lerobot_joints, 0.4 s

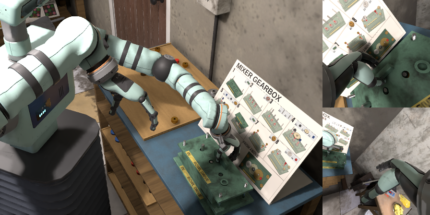R joints 126 70 -77 110 -118 107 -145, 433 -137 1311, 0 0 -100, 100 0 0, 81, tips 13 -10 103, 18 89 104, 3 90 105. L joints 67 32 -53 68 80 -112 125, 601 165 927, -17 -20 -97, -67 -70 26, 36, tips 13 -15 104, 20 -64 105, 5 -64 105. Torso joints 296. Base. Camera 711 -659 1848, -28 70 -65, 93 37 0
{"right_j1.pos": 126.1, "right_j2.pos": 69.8, "right_j3.pos": -76.6, "right_j4.pos": 110.3, "right_j5.pos": -118.0, "right_j6.pos": 107.2, "right_j7.pos": -145.1, "right_grip.pos": 100, "right_thumb_x.pos": 12.6, "right_thumb_y.pos": -10.3, "right_thumb_z.pos": 103.3, "right_index_x.pos": 17.8, "right_index_y.pos": 89.0, "right_index_z.pos": 104.3, "right_middle_x.pos": 3.4, "right_middle_y.pos": 89.6, "right_middle_z.pos": 105.3, "left_j1.pos": 66.6, "left_j2.pos": 31.7, "left_j3.pos": -52.6, "left_j4.pos": 68.0, "left_j5.pos": 80.3, "left_j6.pos": -111.5, "left_j7.pos": 125.3, "left_grip.pos": 45, "left_thumb_x.pos": 12.9, "left_thumb_y.pos": -15.4, "left_thumb_z.pos": 104.3, "left_index_x.pos": 20.2, "left_index_y.pos": -63.8, "left_index_z.pos": 105.3, "left_middle_x.pos": 5.3, "left_middle_y.pos": -63.9, "left_middle_z.pos": 105.3, "t1.pos": 296.0, "forward.pos": 0.0, "left.pos": 0.0, "turn_left.pos": 0.0}

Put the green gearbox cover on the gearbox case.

{"right_j1.pos": 126.1, "right_j2.pos": 69.8, "right_j3.pos": -76.6, "right_j4.pos": 110.4, "right_j5.pos": -118.0, "right_j6.pos": 107.2, "right_j7.pos": -145.0, "right_grip.pos": 100, "right_thumb_x.pos": 12.6, "right_thumb_y.pos": -10.3, "right_thumb_z.pos": 103.3, "right_index_x.pos": 17.8, "right_index_y.pos": 89.0, "right_index_z.pos": 104.3, "right_middle_x.pos": 3.4, "right_middle_y.pos": 89.6, "right_middle_z.pos": 105.3, "left_j1.pos": 66.5, "left_j2.pos": 31.6, "left_j3.pos": -52.4, "left_j4.pos": 67.3, "left_j5.pos": 80.5, "left_j6.pos": -111.0, "left_j7.pos": 124.6, "left_grip.pos": 26, "left_thumb_x.pos": 15.9, "left_thumb_y.pos": -46.5, "left_thumb_z.pos": 94.2, "left_index_x.pos": 17.9, "left_index_y.pos": -45.6, "left_index_z.pos": 100.3, "left_middle_x.pos": 4.3, "left_middle_y.pos": -45.5, "left_middle_z.pos": 99.0, "t1.pos": 296.3, "forward.pos": 0.0, "left.pos": 0.0, "turn_left.pos": 0.0}
